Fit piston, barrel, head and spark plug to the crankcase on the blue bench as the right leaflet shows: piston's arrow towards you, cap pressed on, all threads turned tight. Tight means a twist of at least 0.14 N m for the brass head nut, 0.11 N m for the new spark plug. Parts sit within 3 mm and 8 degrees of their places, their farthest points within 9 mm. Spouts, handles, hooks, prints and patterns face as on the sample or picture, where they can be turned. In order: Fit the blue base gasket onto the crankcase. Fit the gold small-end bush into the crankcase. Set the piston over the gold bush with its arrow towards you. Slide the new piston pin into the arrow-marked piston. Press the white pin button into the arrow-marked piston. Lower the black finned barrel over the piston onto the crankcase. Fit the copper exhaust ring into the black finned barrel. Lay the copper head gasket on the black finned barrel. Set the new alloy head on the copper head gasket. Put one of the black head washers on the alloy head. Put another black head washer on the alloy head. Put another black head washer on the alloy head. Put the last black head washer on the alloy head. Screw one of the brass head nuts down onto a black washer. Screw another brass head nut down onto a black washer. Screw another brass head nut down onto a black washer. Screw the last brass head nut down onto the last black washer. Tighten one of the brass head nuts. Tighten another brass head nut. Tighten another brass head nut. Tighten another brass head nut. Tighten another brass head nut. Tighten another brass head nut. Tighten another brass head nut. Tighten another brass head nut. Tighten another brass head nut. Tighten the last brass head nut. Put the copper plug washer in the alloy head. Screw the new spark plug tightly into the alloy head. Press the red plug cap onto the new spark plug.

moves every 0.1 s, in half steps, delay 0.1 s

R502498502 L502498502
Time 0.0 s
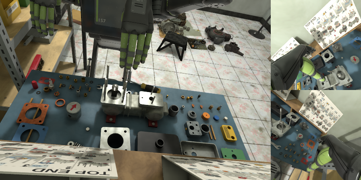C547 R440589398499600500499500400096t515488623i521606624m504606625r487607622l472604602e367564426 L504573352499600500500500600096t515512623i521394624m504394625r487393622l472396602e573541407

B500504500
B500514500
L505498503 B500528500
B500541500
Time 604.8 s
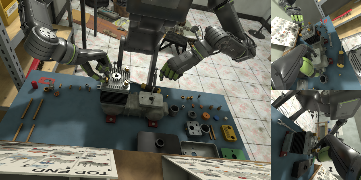C547 R491609357560576476548490587000t514541622i516561624m506543571r490540563l479539556e423570413 L555620380500600501595499531039t515490624i515416625m507457574r490460566l479461560e640598419

R507494515498544500500t511546464i514443454m500500497r500500497l500500498
R509494515498546500500
R511494512500546498500t513547463i514444455m500500497r500501498l500501498
R510494510500546498500e472484546
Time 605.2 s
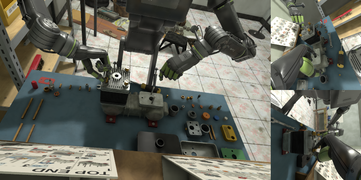C547 R491609358548576457575490566000t511541622i516561624m506543567r491540559l479539553e414569426 L555620380500600501595499531039t515490624i515416625m507457574r490460566l479461560e640598420

R510494508500546500500t515548462i513446457m500500497r499501498e476480542
R510494508498548500500e481480536
R510494508498548500500t516548462m500501498r499501499l500501499
R511494506498544500500
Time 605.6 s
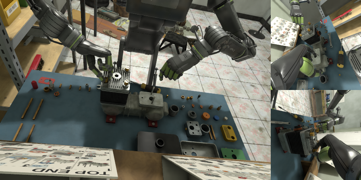C547 R491609358530576443593490536000t510541622i517561623m506543564r490541557l479540552e409564434 L555620380500600501595499531039t515490624i515416625m507457574r490460566l479461560e640598420

R509492504498528498500
Rt517548462i513446458m500501500r500502499l500501499
hold
hold
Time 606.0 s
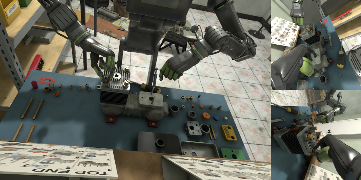C547 R491609358521576439597489521000t510541622i517561623m506545563r490543556l478542551e409563436 L555620380500600501595499531039t515490624i515416625m507457574r490460566l479461560e640598420

R509494502498514502500t518548461i514446458
R509494504498522502500
R509494504498516500500
hold
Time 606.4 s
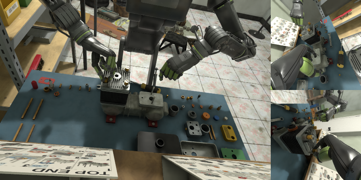C547 R491609359516576438599490513000t510540622i517560623m506545563r490543556l478542551e408562436 L555620380500600501595499531039t515490624i515416625m507457574r490460566l479461560e640598420

Rt519549460i514447459
R511496512502500500500t512545462i514446457
Rt508526480i510459473m500500501r500500501l500499501
Rt504493503i501491497m500498505r500500503l500500503
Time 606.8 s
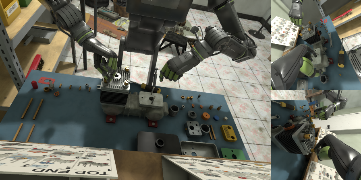C547 R493609357515576437599489510000t511559613i517553622m506546562r490543556l478542551e409562436 L556620380500600501595499531039t515490624i515416625m507457574r490460566l479461560e640598420

Rt503476510i498512503m500499505r500500504l500500503
Rt504475509i498514503m500498508r500498506l500499503
R492500500t505478507i498510502m500500505r500499504l501497504
Rm500500502
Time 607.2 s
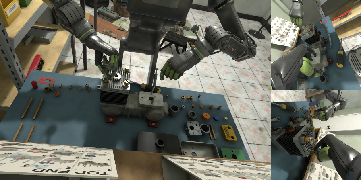C547 R493607359515575436599490510000t509548618i516561624m506544568r490542561l478541554e408562436 L556620381500600500595500531039t515490624i515416625m507457574r490460566l479461560e640598420

Rt506489503m500500502r500500502l501499503
Rm500500502
Rm500500502
Rm500500502r500499501l500500501
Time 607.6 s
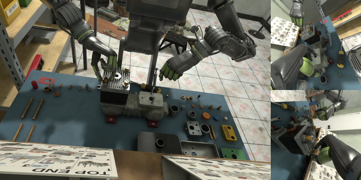C547 R491609358514576437599490510009t515530624i515564625m506544571r490542564l479539558e408562437 L555620380500600501595499531039t515490624i515416625m507457574r490460566l479461560e640598419

Rl500500501
Ri500500501m500500502r500499501
Rt500500501r500499501
hold
hold
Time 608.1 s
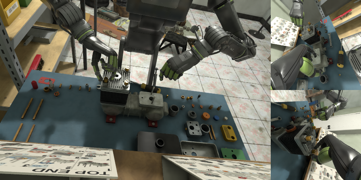C547 R492609359514576437599490510010t515529625i515564626m506544574r490540566l478539559e408562437 L555620380500600501595499531039t515490624i515416625m507457574r490460566l479461560e640598420

hold
hold
R500498502500498500500
R498500500499480504500
R498500500498458509500e509516482
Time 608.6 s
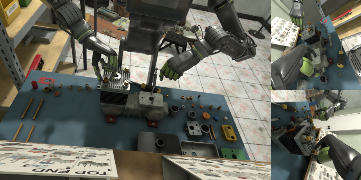C547 R491609359517576438598491516010t515529625i515564626m506544574r490540566l478539559e408563436 L555620380500600501595499531039t515490624i515416625m507457574r490460566l479461560e640598420

R498496498498446511500
R498496498496436511500
R498494498494438509500
R500496502497464505500
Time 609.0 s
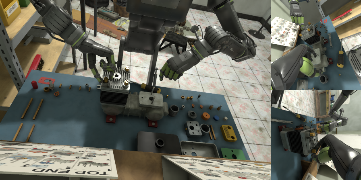C547 R491608358536576446585498553010t515529625i515564626m506544574r490540566l478539559e411566431 L555620380500600501595499531039t515490624i515416625m507457574r490460566l479461560e640598419

R502498502498488502500
hold
hold
R500498502t500506500i501493500
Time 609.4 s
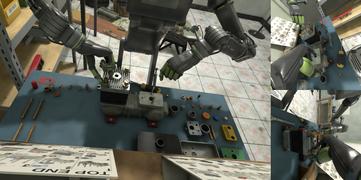C547 R492608359540576449579500561010t515529625i515564626m506544574r490540566l478539559e413567427 L555620381500600501595499531039t515490624i515416625m507457574r490460566l479461560e640598419

R500498502
Rt500506500i501493500
Ri500498499
Rt502524490i504476489m500500499r500501499l501500499
Rt506544474i509457471m500500497r500500497l501501498
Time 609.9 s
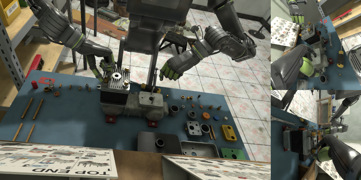C547 R491608358540576449579500561001t515535625i516558626m506544574r490540566l479539559e413567427 L555620380500600501595499531039t515490624i515416625m507457574r490460566l479461560e640598419

Rt510555456i514448453l501500497
Rt510553458m500500497r500500497l501500497
Ri514447453m500500497r500500497
R505496507500502500500t510548462i515444453m500500497r500500497l500500498
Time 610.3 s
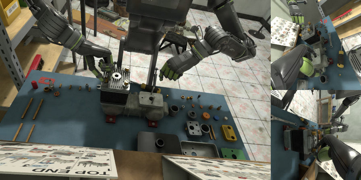C547 R491609358540576449579500561000t515541622i516562625m507544570r490540562l479539555e413567427 L555620380500600501595499531039t515490624i515416625m507457574r490460566l479461560e640598419

R508494511500516500500t509547463i515443452m500500497r500500497l500500498
R511494512500530500500
R510494510500536500500m500500497r500501497l500501498
R510494510500536500500
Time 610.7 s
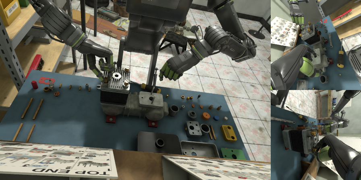C547 R491609358531576444588500548000t514541622i516562624m507544567r490540559l479539553e412566430 L555620380500600501595499531039t515490624i515416625m507457574r490460566l479461560e640598419

R512494508500536500500i515443453m500500497
R512494508500534500500t512547463m500500497r500501499l500501499
R511494506498522500500i514445455m500501498
hold
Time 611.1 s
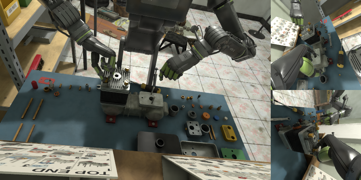C547 R491609358516577438597500525000t511543621i516559624m507544563r490541557l479541552e410564434 L555620380500600501595499531039t515490624i515416625m507457574r490460566l479461560e640598420

Rt514545464r499501499l500501499
hold
R507494507500502500500
R507494507500512500500
R510494508500520500500
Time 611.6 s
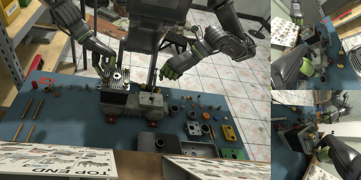C547 R491609358514577438598500522000t511543622i516560624m507545563r490542556l478542551e409564434 L555620380500600501595499531039t515490624i515416625m507457574r490460566l479461560e640598420

R510494508498524500500
R509494506498524500500t516546463r500501500
R510494508498516500500
hold
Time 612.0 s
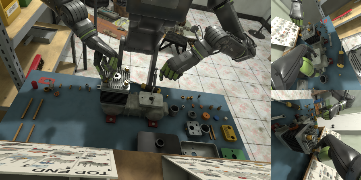C547 R491609358503577436600500505000t510543622i516559624m507545563r490543556l478542551e409563435 L555620380500600501595499531039t515490624i515416625m507457574r490460566l479461560e640598420

hold
Rt517546463i514446456
R507494507500500502500t514539474i510455471
Rt505515494i502482494
R507494505t500500499i500501500
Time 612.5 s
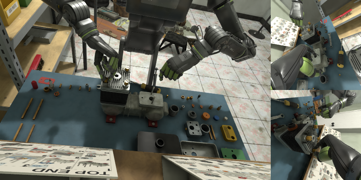C547 R491609358503577436600500504000t509541622i517559624m507545563r490543556l478542551e409563435 L555620380500600501595499531039t515490624i515416625m507457574r490460566l479461560e640598420

Rt501500499i500505500
Rt502501499i501506500
Ri500503500
Rt502502499
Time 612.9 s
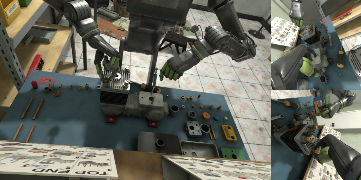C547 R491609359502577436600500504003t509536622i517563624m507545563r490543556l478542551e409563435 L555620380500600501595499531039t515490624i515416625m507457574r490460566l479461560e640598419

Ri500497500
Rt502503499i500495500
hold
Rt507501501i499502500m499498511r500497510l501497509
Rt507505500i500498499m500498508r500498507l501498506
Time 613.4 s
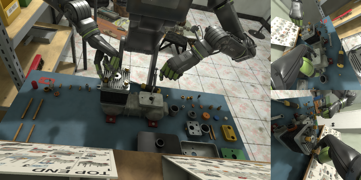C547 R491609359502577436600500504002t509536622i516561624m507545563r490543556l478542551e409563434 L555620380500600501595499531039t515490624i515416625m507457574r490460566l479461560e640598419

Rt505505499m500500502r500500501l500500502
Rt503504499i500499500m500500497r500500497l500500498
Rt502502500i500500501m500500497r500500497l500500498
Rt501501500i499501500m500500499r500500499
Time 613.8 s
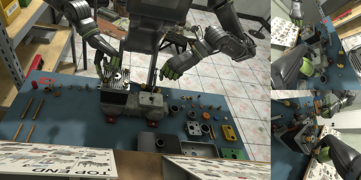C547 R491609359502577436600500504003t514535624i516562625m506543568r490541560l479540555e409563434 L555620380500600501595499531039t515490624i515416625m507457574r490460566l479461560e640598419

Ri499501500m500501500r500500501
Rt501501500i500502500m500500502l500500501
Rr500500502l500500502
R504486501498496498500t501495501i500501501m500500502r500500502
R509464502495486497500t500494501m500500502r500500502l500500502
R513452502491474496500t500495500m500500502r500500502
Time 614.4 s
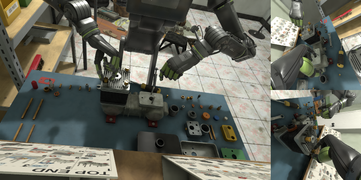C547 R492607359505576435600500507008t515531625i516565625m507543569r490541562l478540556e409563435 L555620380500600501595499531039t515490624i515416625m507457574r490460566l479461560e640598419

R517456503487462494500t500498500m500500502r500500502l500500502
R527466501482454491500t500501500m500500502r500500502
R536478499480448490500t500501500m500500502r500500502e512516477
R540494498480448490500m500500502l501500501e518526468
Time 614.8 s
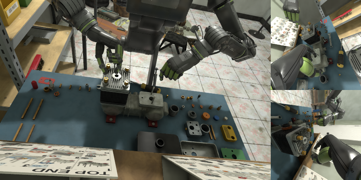C547 R498598359529568432593497536010t515529625i516564626m507543572r490541565l478540558e410564433 L555620381500600501595499531039t515490624i515416625m507457574r490460566l479461560e640598419

R540508498480448490500r500499501e525540462
R535522499482452491500l501499501e528546464
R526526499482458493500e526538468
R518526498487466494500e523530473
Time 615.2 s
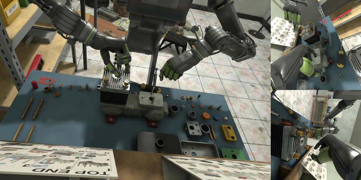C547 R506600359555557439575497566010t515529625i516564626m507543574r490540566l479540559e414570427 L555620380500600501595499531039t515490624i515416625m507457574r490460566l479461560e640598419

R512522500491474496500
R508514500493484497500
hold
hold
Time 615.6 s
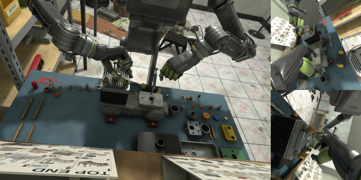C547 R509604358569550447561500579010t515529625i516564626m507543574r490540566l479539560e418576423 L555620380500600501595499531039t515490624i515416625m507457574r490460566l479461560e640598419

hold
hold
R501500504500498500500
R501506504
R500514502
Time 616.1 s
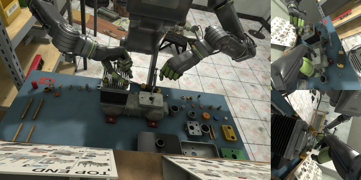C547 R509605359570549448560500580010t515529625i516564626m507543574r490540566l479539560e418576422 L555620380500600501595499531039t515490624i515416625m507457574r490460566l479461560e640598419

R500518502
R500518502
R500510502
hold
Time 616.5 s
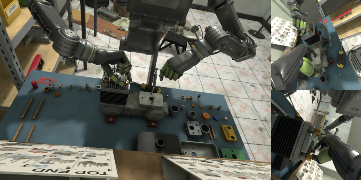C547 R509609359570549448560500580010t515529625i516564626m507543574r490540566l479539560e419578423 L555620380500600501595499531039t515490624i515416625m507457574r490460566l479461560e640598419

R502498502
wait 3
Rt500506500i500495500
hold
Rt500506500i500494500
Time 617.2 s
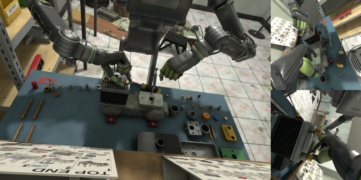C547 R509609358570549448560500580004t515533625i516561626m507543574r490540566l479539560e419578423 L555620380500600501595499531039t515490624i515416625m507457574r490460566l479461560e640598419

Rt500501500i501494500
Rt500502499i500498499
Rt503525490i505476489m500500499r500501498l500500499
Rt507546473i510458472m500500497r500500497l500500497
Rt511555456i514450455r500500497
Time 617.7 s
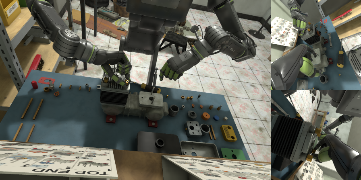C547 R509609358570549448560500580000t515535624i516557625m507543573r490540565l479539559e419578423 L555620380500600501595499531039t515490624i515416625m507457574r490460566l479461560e640598419

Rt510554457m500500497r500500497l501501497
R501498506500502500500t510553459i514449455m500500497r500500497
R504496511500516500500t509548463i515446454m500500497r500500497l501501498
R509496517500532500500t508546464i515444453m500500497r500500497l500500498
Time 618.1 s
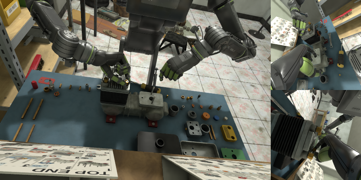C547 R508609357569549447561500579000t516542622i515562625m507544569r490540562l479540556e419578423 L555620380500600501595499531039t515490624i515416625m507457574r490460566l479461560e640598419

R512496518500540500500
R511496516500540500500t508545465m500500497r500501497l500500498e479478527
R513496514500540500500e483470516
R513496514500538500500m500500497l500501498
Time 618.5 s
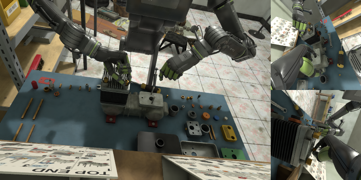C547 R508609357549550428583500556000t516542622i515563624m507544565r490541558l479540553e413573430 L555620380501600501595499531039t515490624i515416625m507457574r490460566l479461560e640598420

R513496512500530500500
R513496512502522500500m500501498r500501499l500501499
R513496512502518498500
R513496512500516498500
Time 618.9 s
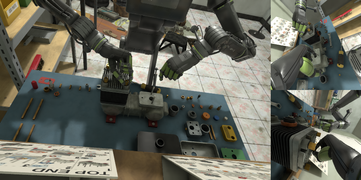C547 R508609358533550420592501538000t516542622i515563624m507544563r490541557l478541551e412568430 L555620380501600501595499531039t515490624i515416625m507457574r490460566l479461560e640598420

R513496512500514500500r499501499e502514502
R512494510
hold
hold
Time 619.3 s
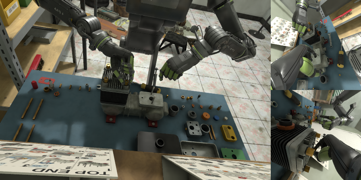C547 R508609358524550417596501528000t515542622i515563624m507545562r490542556l478541551e412569430 L555620380500600501595499531039t515490624i515416625m507457574r490460566l479461560e640598420

R514496511500510498500
R516496511500522498500
R516496511500526500500
R516496509500528500500
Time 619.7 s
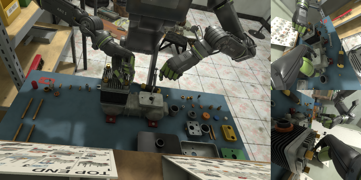C547 R508609358517550415598501520000t515542622i515562624m507545562r490542556l478541551e413575431 L555620380501600501595499531039t515490624i515416625m507457574r490460566l479461560e640598420

R516496507500528498500
R514494507500526498500
R511494506498516498500t510547463i514445455r500501500
hold
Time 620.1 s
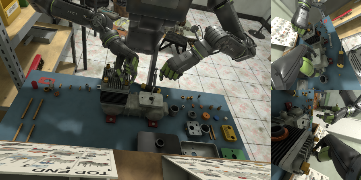C547 R508609358500550414600500500000t514541623i516561623m507545562r490542556l478541551e417586432 L555620380500600501595499531039t515490624i515416625m507457574r490460566l479461560e640598420

hold
R511494506500512500500
R513494506500524500500
R516494509500526500500
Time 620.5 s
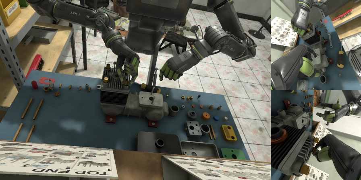C547 R507609356491549413600501490000t515545621i516561623m507545562r490543556l478541551e421591431 L555620380501600501595499531039t515490624i515416625m507457574r490460566l479461560e640598420

R525496522502522498500t510542464i513449459
R525496532502514498500t512536469i512454463
Rt513528476i511456463m500499501
Rt505484511i497512504m499497513r500497510l501498509
